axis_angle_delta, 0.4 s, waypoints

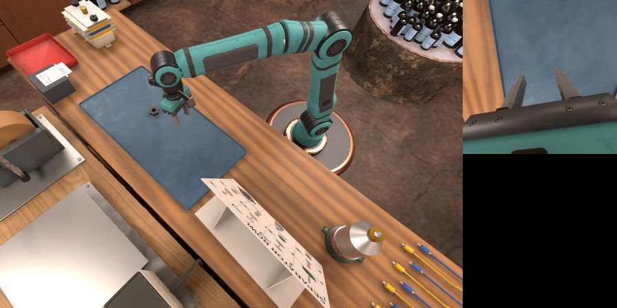R 771 -156 101, -7 13 -99, 87 50 0, 52. Base. Camera 961 377 874, -31 -35 -88, -84 53 8

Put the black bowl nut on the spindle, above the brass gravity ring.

position: 6.3 -14.1 -4.0; rotation: -0.58 -0.40 0.71 11.2
base: 0.0 0.0 0.0
